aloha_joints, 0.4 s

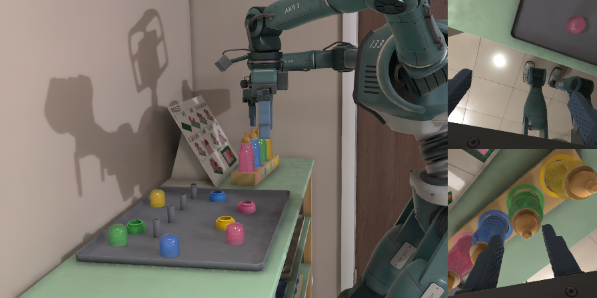R joints 89 76 -91 67 -89 88 -152, 438 -591 183, 1 0 -100, -61 -79 -1, 45. L joints -31 123 39 121 116 -79 48, 366 273 294, 0 0 -100, 0 -100 0, 110. Torso joints 389. Base. Camera 309 1414 468, 12 -97 -19, -99 -12 -3
[-0.535, 2.150, 0.684, 2.116, 2.028, -1.376, 0.840, 1.00, 1.557, 1.329, -1.597, 1.172, -1.553, 1.528, -2.647, 0.41, 0.389, 0.000, 0.000, 0.000]

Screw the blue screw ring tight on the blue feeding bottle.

[-0.536, 2.150, 0.684, 2.116, 2.027, -1.376, 0.840, 1.00, 1.589, 1.279, -1.552, 1.375, -1.570, 1.600, -2.576, 0.41, 0.389, 0.000, 0.000, 0.000]
